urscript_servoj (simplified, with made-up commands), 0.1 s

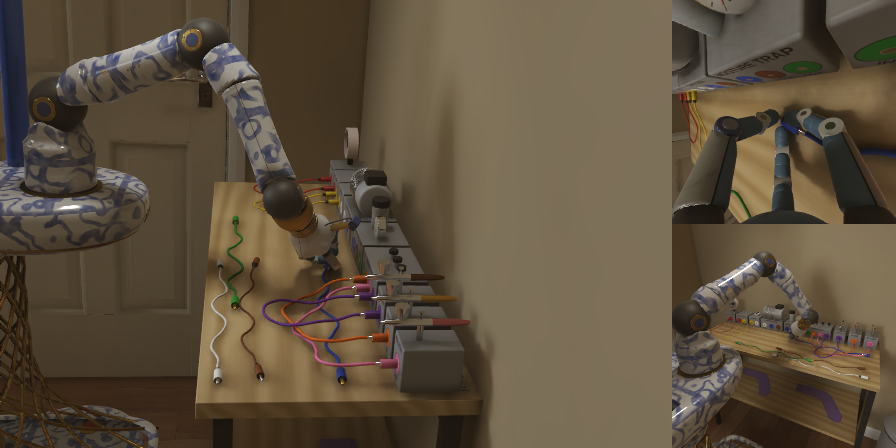R joints 18 59 -18 90 -99 -63 -139, 617 -97 23, 43 57 -69, -43 -54 -72, 11, tips 0 -15 146, 10 4 146, -14 5 147. Torso joints 532. Base. Camera 421 -1585 660, 13 93 -35, 99 -11 6
servoj([0.3100, 1.0228, -0.3217, 1.5743, -1.7356, -1.1035, -2.4295])
rq_move(235)
set_thumb([0.000, -0.015, 0.146])
set_index([0.010, 0.004, 0.146])
set_middle([-0.014, 0.005, 0.147])
set_torso([0.532])
set_base([0.000, 0.000, 0.0000])

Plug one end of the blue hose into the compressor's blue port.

servoj([0.2877, 1.0139, -0.3316, 1.6096, -1.7331, -1.1259, -2.4697])
rq_move(238)
set_index([0.007, 0.007, 0.146])
set_middle([-0.011, 0.006, 0.147])
set_base([0.000, 0.000, 0.0002])
